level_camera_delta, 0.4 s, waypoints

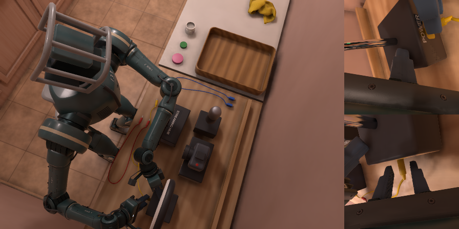R -58 1118 -17, 57 72 40, -27 62 -74, 30. L 7 1080 7, 32 64 -69, -27 77 58, 0. Base. Camera 1171, 5 94 33, 100 -5 0

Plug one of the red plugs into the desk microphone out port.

R476451531493481504500 L502433539507483512500 B500500500
